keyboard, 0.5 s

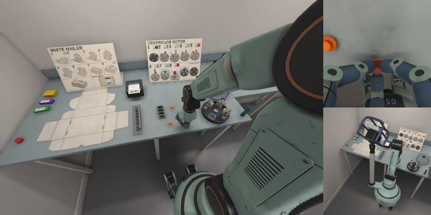R 128 556 301, 0 100 1, 92 0 -40, 10, tips 0 -12 145, 11 6 146, -12 7 147. Base. Head -17 53. Camera 1477, 0 80 60, 100 0 0

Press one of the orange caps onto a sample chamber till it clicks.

> d112 r67 w32 k1 q2 l2 x10
